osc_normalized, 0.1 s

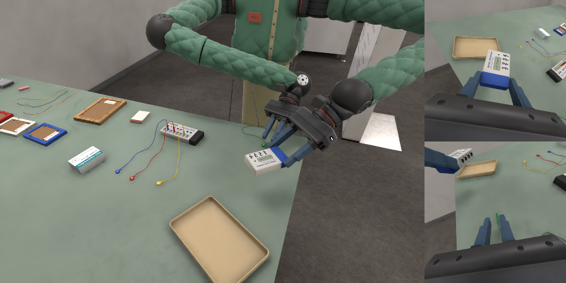R 778 142 851, 80 -28 -53, -33 -94 0, 20. L 945 188 930, 51 -64 -58, -78 -62 0, 59. Camera 1445 188 1352, -73 -27 -62, -32 95 -3

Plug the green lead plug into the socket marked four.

[0.000, -0.011, 0.002, 0.000, 0.000, 0.000, 0.64, -0.002, -0.013, 0.004, 0.000, 0.000, 0.000, 0.18]
